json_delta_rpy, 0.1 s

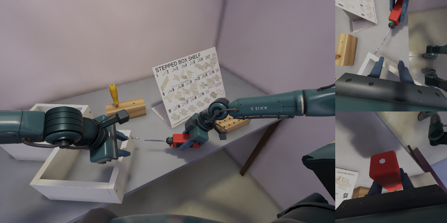R 437 -227 73, 20 49 -85, -91 42 3, 42. L 422 -16 178, 25 -44 -86, -94 12 -33, 40. Base. Head -22 42. Camera 107 -31 580, 69 -28 -67, -37 -93 0

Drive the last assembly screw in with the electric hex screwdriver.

{"right": {"grip": 0.29}, "left": {"position": {"x": 2.9, "y": -1.8, "z": -0.6}, "rotation": {"roll": -1.3, "pitch": -1.2, "yaw": 6.9}}}
